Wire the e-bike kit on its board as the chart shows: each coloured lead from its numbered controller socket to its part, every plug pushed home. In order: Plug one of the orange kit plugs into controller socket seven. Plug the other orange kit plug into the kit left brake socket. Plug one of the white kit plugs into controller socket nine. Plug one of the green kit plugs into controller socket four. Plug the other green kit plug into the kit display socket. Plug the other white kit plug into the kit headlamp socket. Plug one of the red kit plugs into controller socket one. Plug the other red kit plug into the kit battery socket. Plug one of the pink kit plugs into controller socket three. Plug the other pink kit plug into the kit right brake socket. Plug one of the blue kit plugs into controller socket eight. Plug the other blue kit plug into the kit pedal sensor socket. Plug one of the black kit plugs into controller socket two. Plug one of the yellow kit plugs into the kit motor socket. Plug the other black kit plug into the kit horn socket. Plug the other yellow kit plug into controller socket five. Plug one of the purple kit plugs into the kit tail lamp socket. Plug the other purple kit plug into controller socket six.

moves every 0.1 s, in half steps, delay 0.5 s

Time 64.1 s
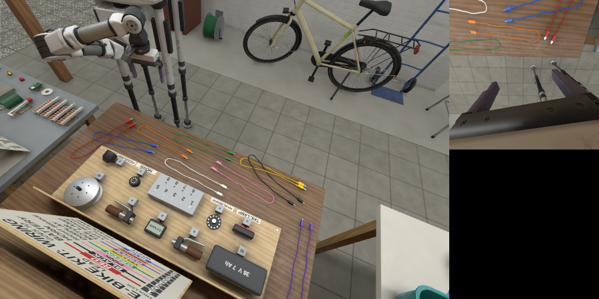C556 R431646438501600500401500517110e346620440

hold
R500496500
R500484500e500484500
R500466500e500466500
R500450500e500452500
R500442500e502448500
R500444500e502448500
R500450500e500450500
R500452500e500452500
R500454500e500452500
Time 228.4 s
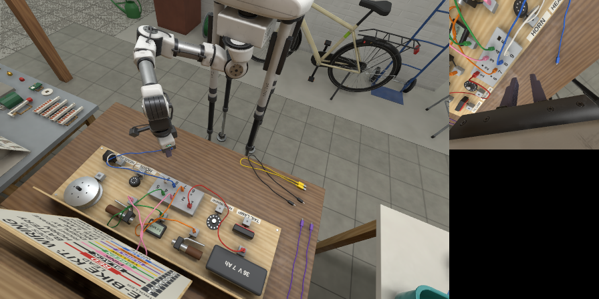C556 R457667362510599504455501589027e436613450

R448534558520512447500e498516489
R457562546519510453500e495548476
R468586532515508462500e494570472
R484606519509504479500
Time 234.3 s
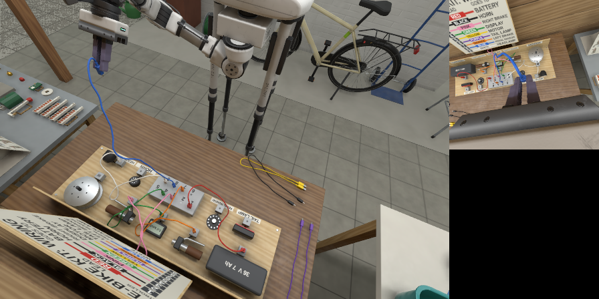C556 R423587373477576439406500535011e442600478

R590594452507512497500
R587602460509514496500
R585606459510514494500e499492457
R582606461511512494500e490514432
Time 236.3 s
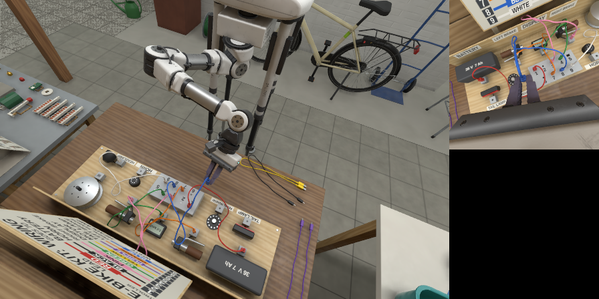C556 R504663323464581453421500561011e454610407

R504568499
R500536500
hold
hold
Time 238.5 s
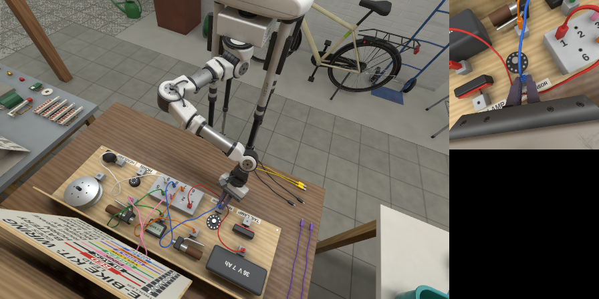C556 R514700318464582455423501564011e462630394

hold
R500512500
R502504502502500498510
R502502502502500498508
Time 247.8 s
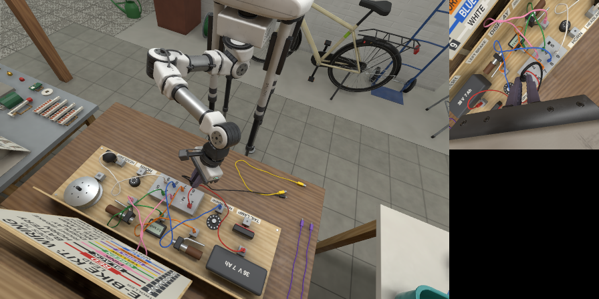C556 R482662322458587474447500585011e452608410

R502568500
R502536500
hold
hold
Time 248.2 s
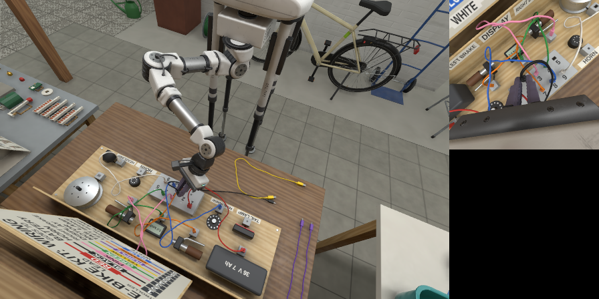C556 R475684322453582467441499581011e448617412

hold
R500506498498500498500
R500514498
R498516498
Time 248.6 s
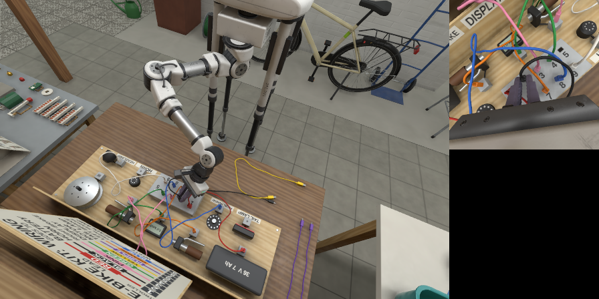C556 R475693322453582467441500581011e448623411

R500514498
R500512498
R502514500
R500516500
R500516500
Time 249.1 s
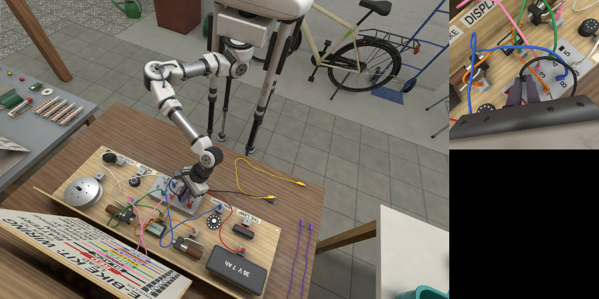C556 R475695322454582466442501581011e448624411

R500514500
hold
hold
R500514500
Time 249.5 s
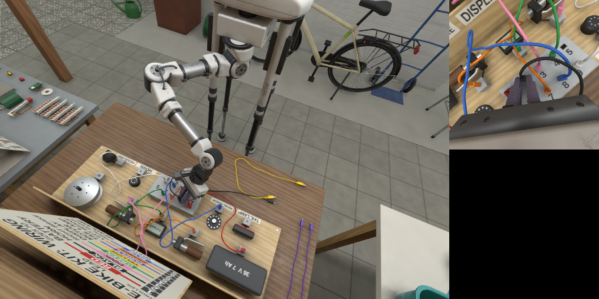C556 R475697321454582466442501581011e448625411

R500518500
R500524500
R500528500
R500528500
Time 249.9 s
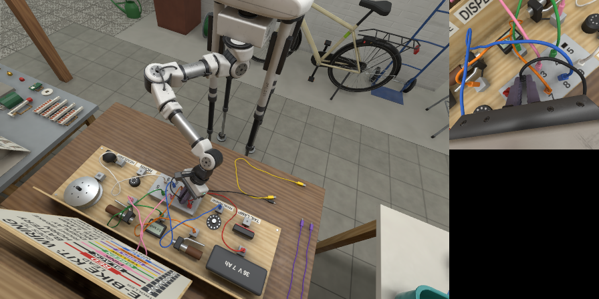C556 R475697321454582466442501581011e448625411

hold
hold
R500512502
R502504502503500497510
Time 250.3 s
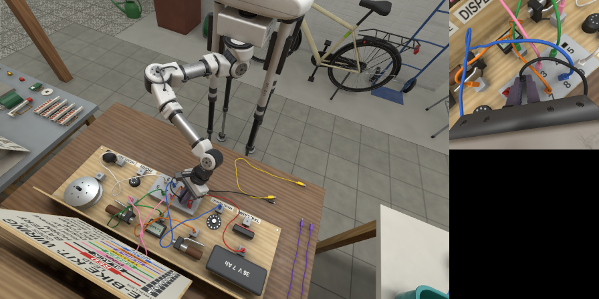C556 R475699321453581465442501581011e448626410

R502502502503500497508
hold
hold
hold
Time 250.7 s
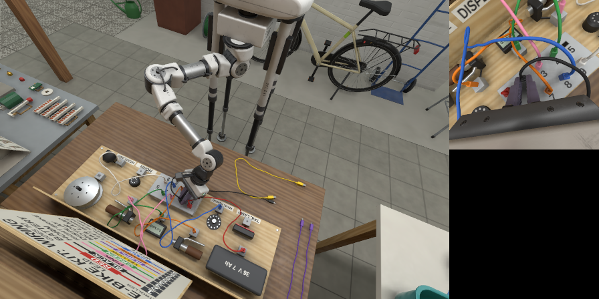C556 R475699321453581465442501581011e448626410

hold
R502496500
R511478507500500502500
R521454515499500504500
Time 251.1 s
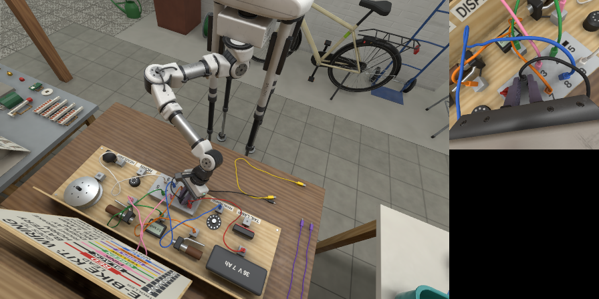C556 R475699322454582466442501581018e448626411

R529422519502502502500
R532396521505504497500e505450507
R534386522509512486500e507452506
R539392529516520475500e508464502
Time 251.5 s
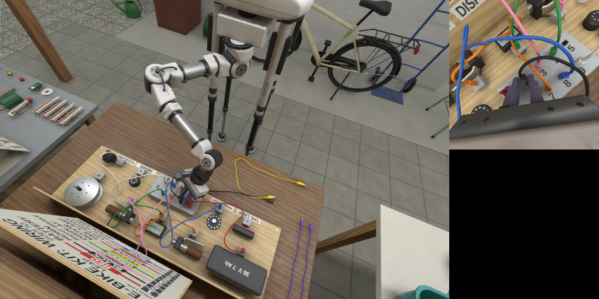C556 R476698322454582466442501581019e448625411

R564422545520526466500e510478494
R595456562521528460511
R617482565522530458500
R627492557520532455500
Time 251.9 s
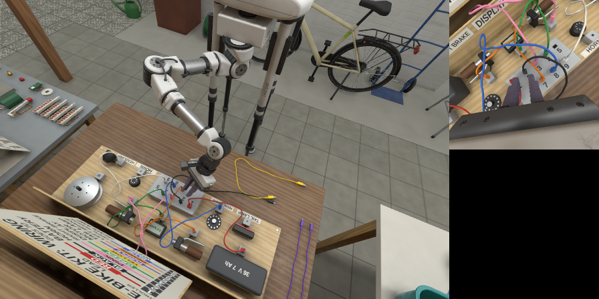C556 R482679327455584469444500583019e449616412

R634498542518532455500
R639498531515532452500
R642500523511532451500
R641498521509532451500
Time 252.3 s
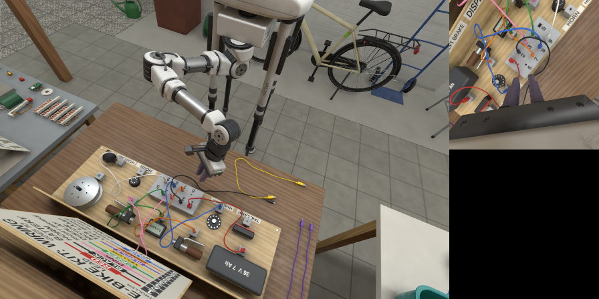C556 R499667337475596488460501592019e451614410

R643498521507530450500
R641500521505530450500
R638510523501530449500
R634524524499532449500
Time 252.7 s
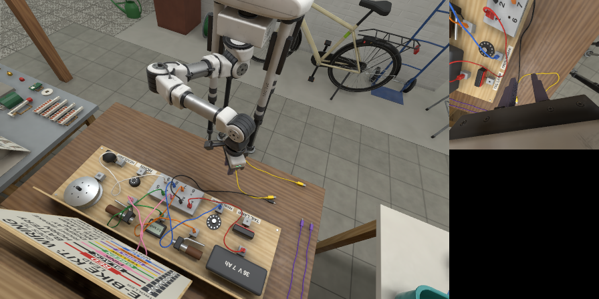C556 R526667344505600500481501598030e454621403

R626542524495532450500
R617558526492530451500e504606509
R605574527490528453500
R594582529490528455500
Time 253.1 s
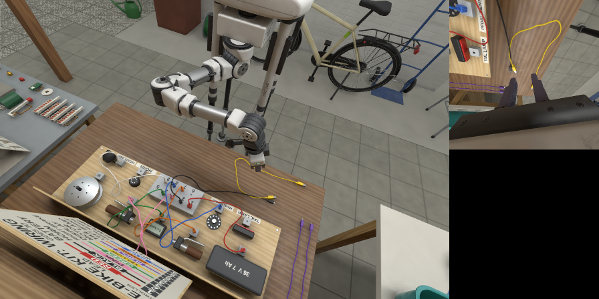C556 R553667348537593499502500600030e457631398

R578584526489526459500
R566580525489522465500
R547568519491514475500
R528554512
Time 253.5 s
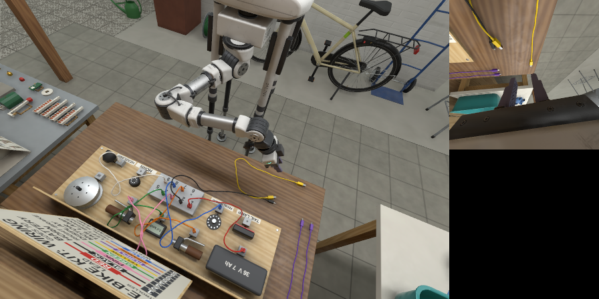C556 R576677353563576485523501597030e458650399

R511532505
R504514501
hold
hold
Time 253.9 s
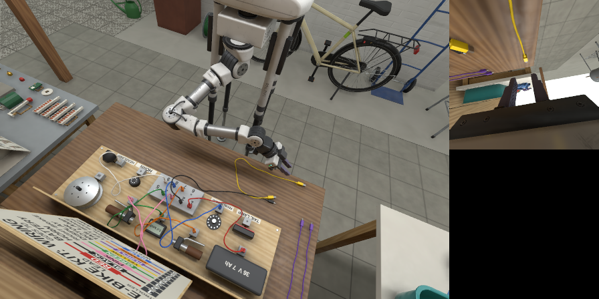C556 R590693358575559470537500593030e462673407

hold
R516504493502498500500
R534508485502498498500
R559518476502496498500
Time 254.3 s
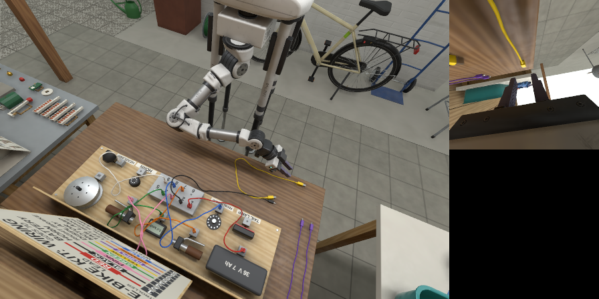C556 R591697358576557469538500593030e463677408

R568528470500496500500
R561542475500496500500
R545552483500496500500
R523548491
R509534496
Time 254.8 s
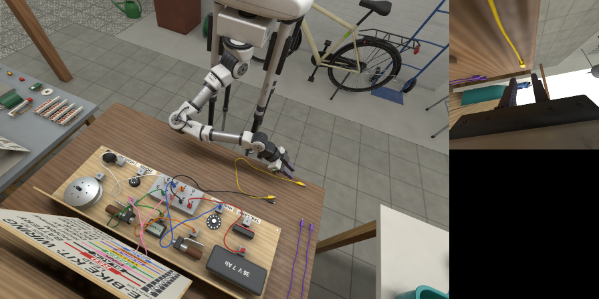C556 R597699355577557471536499593030e468678404

R500522498
R500516500
hold
hold
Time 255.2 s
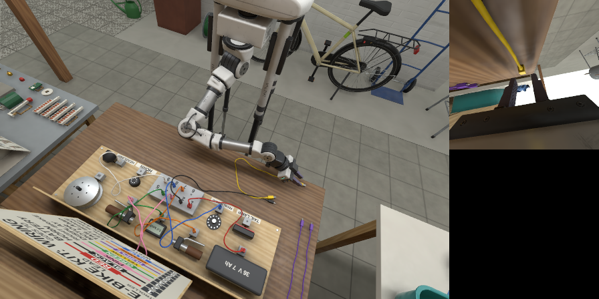C556 R607708352577558473534498594030e477682399

hold
R500502500500500500470
hold
hold
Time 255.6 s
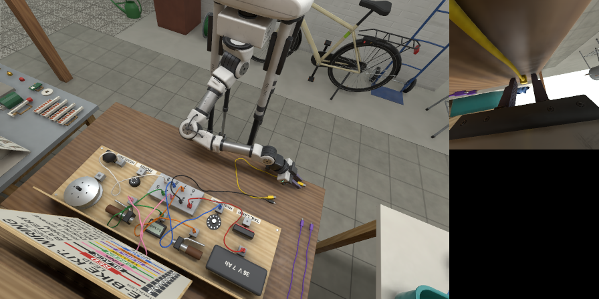C556 R607711351577557473534498594030e477683400

hold
hold
R500502500
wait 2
R493476503498500502500
R482448508
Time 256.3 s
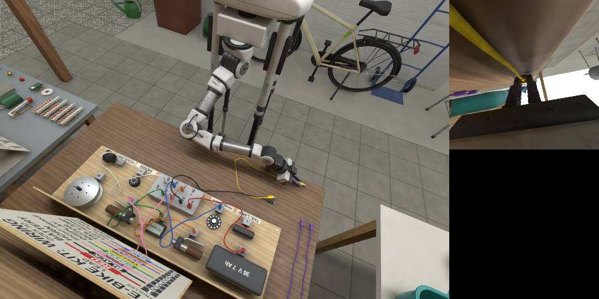C556 R607711351577557473534499594012e477683400

R454424521
R423420532
R399428541
R387440547502498502500
R382450550504492509500
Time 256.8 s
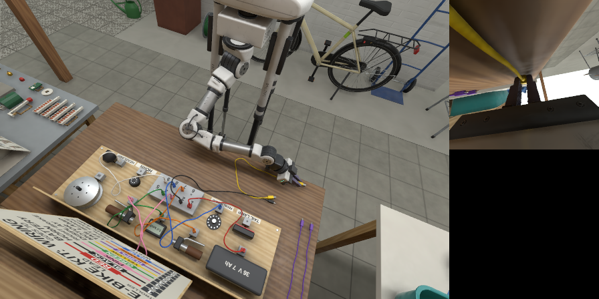C556 R606708352577557472534500594012e475682400

R380452551506488518500
R380452551507486522500
R378454551509486525500
R376456550509484525500
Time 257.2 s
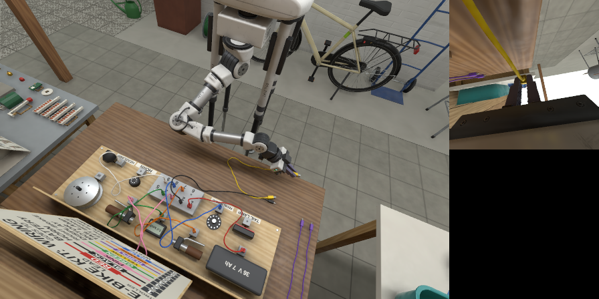C556 R590693358577557472534500594012e459673410

R376460552507484524500e455442590
R374464552507484524500e462454596
R371470553507484526500e470460598
R369474553505484526500e478460600
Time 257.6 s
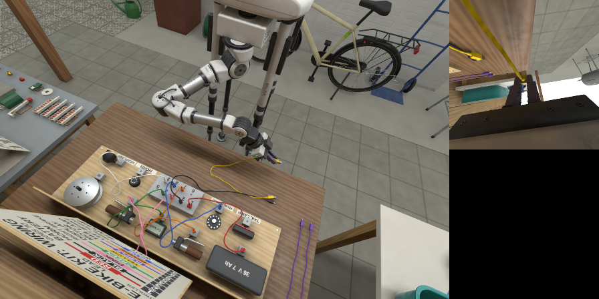C556 R567684369571567479527501596012e443655424

R369480553505484526500
R367482552505484526500
R367484552505484526500
R367484552503484525500
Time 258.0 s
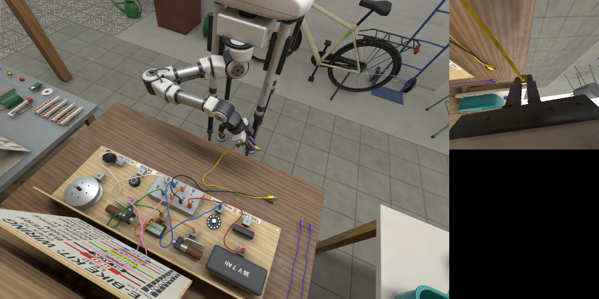C556 R542676379561579489517500599012e435645443

R366486552503484525500
R366484552500484527500
R365486554500484527500
R365486554498484526500e527452592
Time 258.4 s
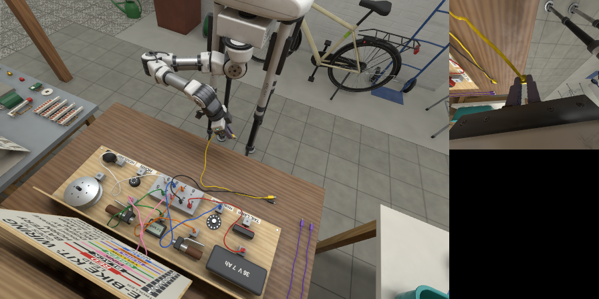C556 R516672390547588497507500600012e433639464

R366486552498486526500e531440589
R364484548499488524500e537428584
R363486535499490522500e531448564
R361490508499496522500
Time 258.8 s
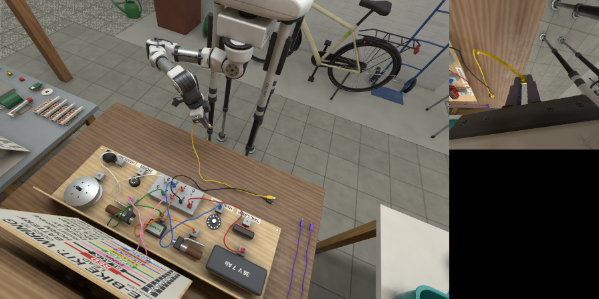C556 R489669400531595501496501600012e436635482

R366494478497504524500
R376500442498514526500
R388504416497522530500
R396504397498526534500
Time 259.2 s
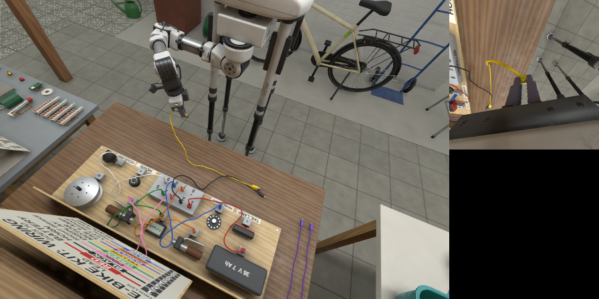C556 R463666410515599502486500599012e442623499

R401506394498526536500
R403506392500528537500
R405506393500528537500
R405506393502528535500
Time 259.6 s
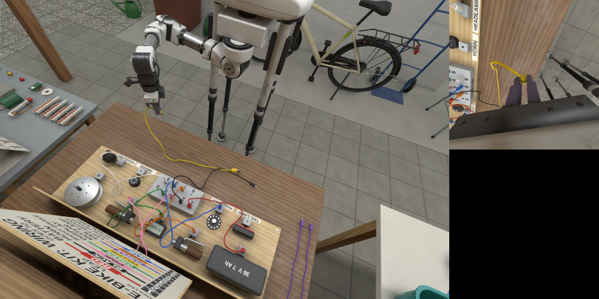C556 R437665404500600501491499600012e440620491

R407506393504528536500
R407510393505528534500
R410520398507526534500
R418546408508522530500
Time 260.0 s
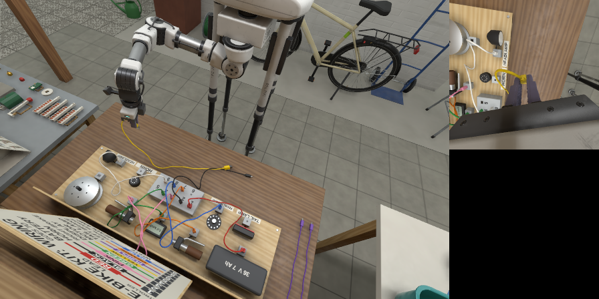C556 R417667384477597504511499599012e435614469

R431572421507518526500
R453594444503510515500
R475602466500504508500
R489592483
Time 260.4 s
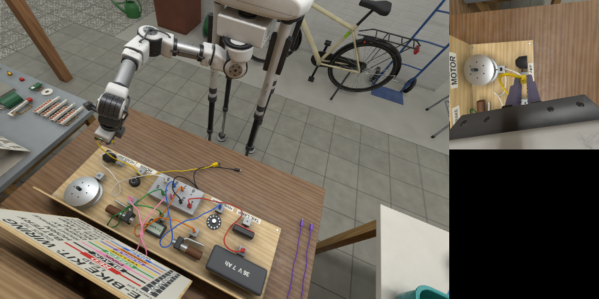C556 R399669363458590514530499595012e437614442

R498570491
R500540498
hold
hold
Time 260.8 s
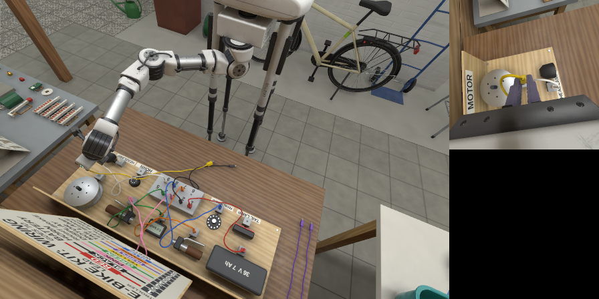C556 R386684350448582524541499591012e441625423

hold
hold
hold
hold
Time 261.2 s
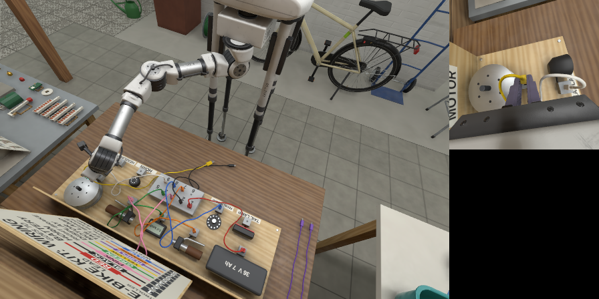C556 R386696349447582523541500591012e442630421

R499508496505502487500
R499514494508502475500
R499516494508502475500
R498512498503500486500
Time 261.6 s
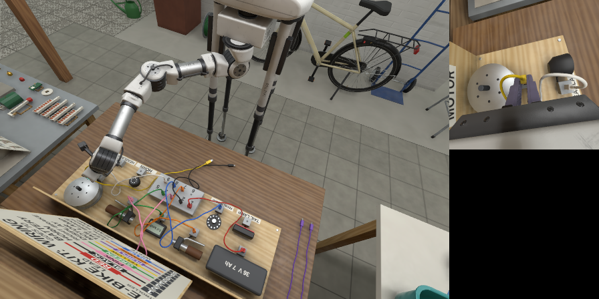C556 R386696349448582523541500591012e442630421

R498510500
R496508501
R494506501500500502500
R492502498499500506500
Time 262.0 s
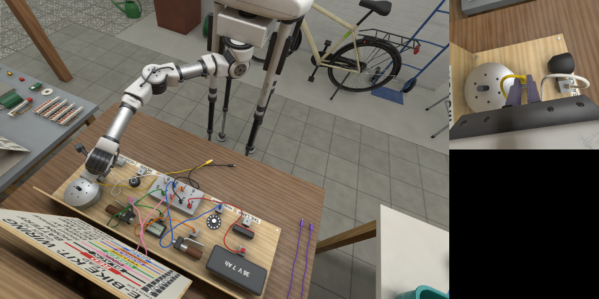C556 R386698348457586526541493591012e445633415

R496502501497500514500
R500506502494500519500
R502510502492500519500
R504514501493500513500
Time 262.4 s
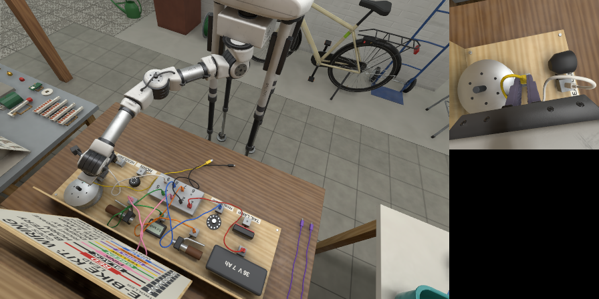C556 R385699348460588527541491591012e445634414

R502514500496500507500
hold
R500506500
hold
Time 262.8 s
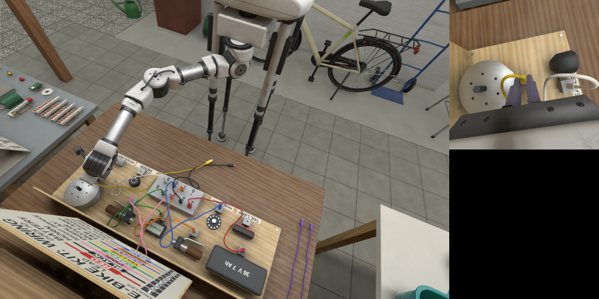C556 R385700348452584525541496591012e443633418

hold
R500512500
R500518500
R500526500
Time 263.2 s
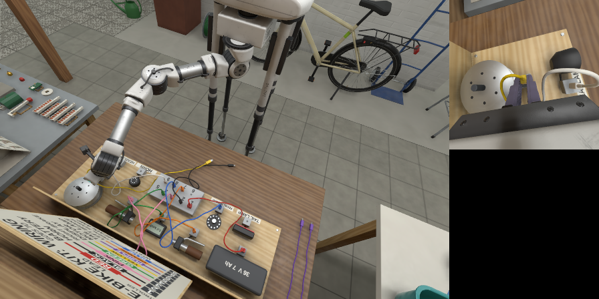C556 R386701348448582523541500591012e442633419

R500530500e500522500
hold
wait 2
R500512500
R502504500498500498510
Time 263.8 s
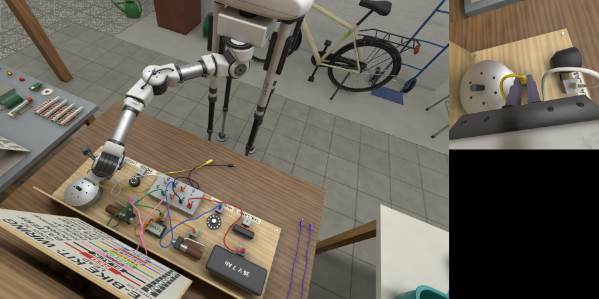C556 R386702348448582523541500591012e442634419

R502502500498500498508
hold
R502502500500500498500
R500500500
hold
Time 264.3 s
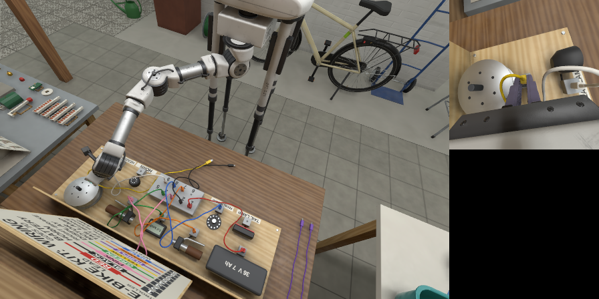C556 R386702348448582523541501591012e442635420

R502496500
R513476495
R525450489502500502500
R532412485
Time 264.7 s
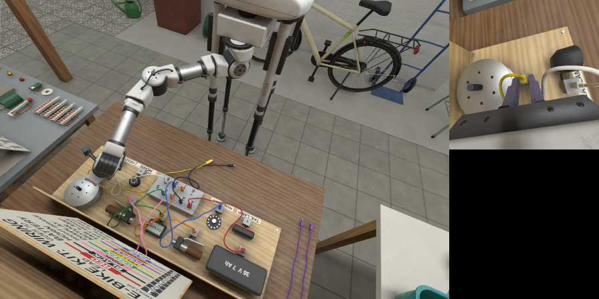C556 R386702348448582523541500591020e442635420

R534386485499498496500
R538376494494488480500
R546388506489478467500
R572418516485470456500
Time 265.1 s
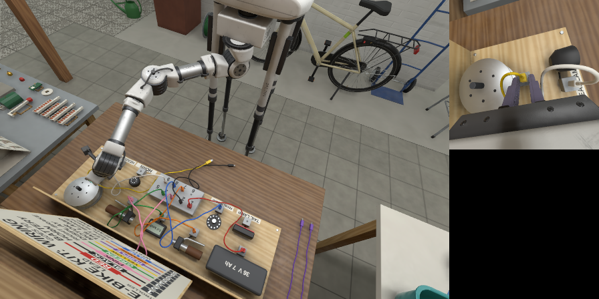C556 R388698347448582523541500591020e442632420

R598448522487468450510
R616476524489466446500e477510569
R620490525494466445500e480530553
R620498525496466446500e485534542
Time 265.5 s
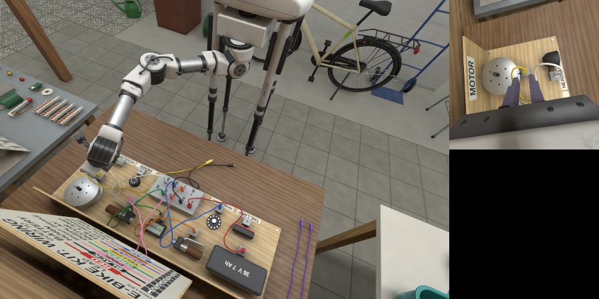C556 R396675346456588516534500594020e441619425

R620498525498466444500e489536524
R619500526502466445500e492536517
R620500525506466444500e497522505
R617498526508466444500e500502498
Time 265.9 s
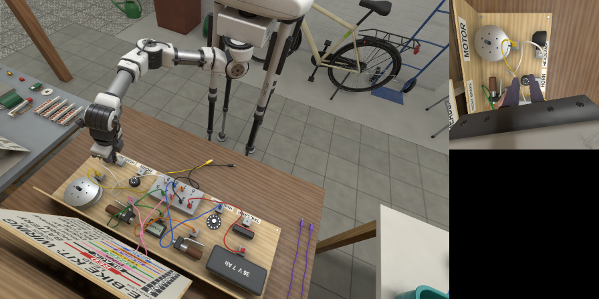C556 R417667351486599502511500599020e436619439

R618498524512466445500e503504486
R618498524516468448500e505506479
R616502522518468449500e507508469
R614512523520466449500e509510459
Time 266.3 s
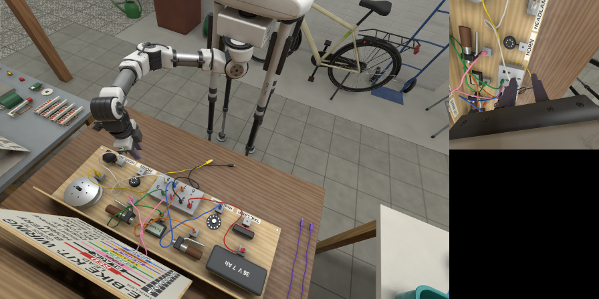C556 R441666356522598503487500599030e435624443

R606530521523466450500e512534447
R589562516524470456500e513564443
R567594511520476464500e516566448
R539612509513486478500e514556464
